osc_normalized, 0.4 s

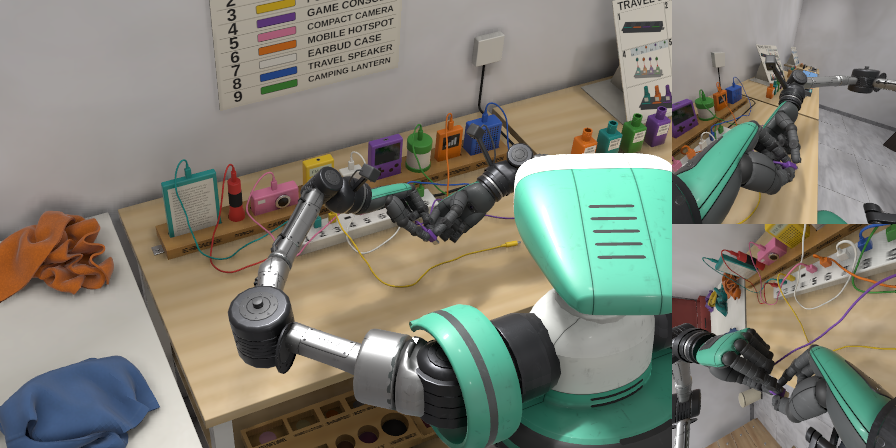R 477 8 161, -57 82 0, 55 39 -74, 7, tips 14 31 125, 16 61 126, 7 45 63, -10 43 56, -22 41 51. L 477 23 170, -60 -45 -66, -56 82 -5, 0, tips 15 -36 125, 16 -55 126, 6 -44 65, -10 -40 58, -21 -40 53. Base. Camera -598 686 1324, 68 -30 -67, -40 -91 1

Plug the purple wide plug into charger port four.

[0.000, 0.000, 0.000, 0.000, 0.000, 0.000, 0.72, 0.005, -0.020, 0.000, -0.006, 0.031, 0.001, 0.000, -0.020, 0.036, 0.001, -0.008, 0.027, 0.002, -0.011, 0.032, 0.001, 0.000, 0.003, 0.000, 0.000, 0.000, 1.00, 0.000, 0.000, 0.000, 0.000, 0.000, 0.000, 0.000, -0.007, -0.008, 0.000, 0.000, 0.000, 0.000, 0.000, 0.000, 0.000, 0.000, 0.000]
